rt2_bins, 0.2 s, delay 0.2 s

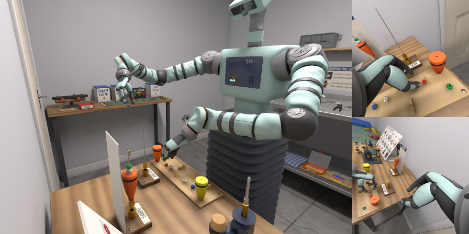R 541 -186 249, -24 35 -91, 82 57 0, 12, tips 13 22 104, 13 57 106, 5 37 63. L 469 -8 57, 4 -36 -93, -100 -9 -1, 13, tips 13 -21 105, 13 -57 105, 5 -37 61. Base. Camera 812 530 407, -55 -79 -28, -82 57 1

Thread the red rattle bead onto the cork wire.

0 128 128 128 128 128 128 217 128 128 128 128 128 128 128 128 128 128 128 128 128 128 128 211 128 128 128 128 128 128 128 128 128 128 128 128
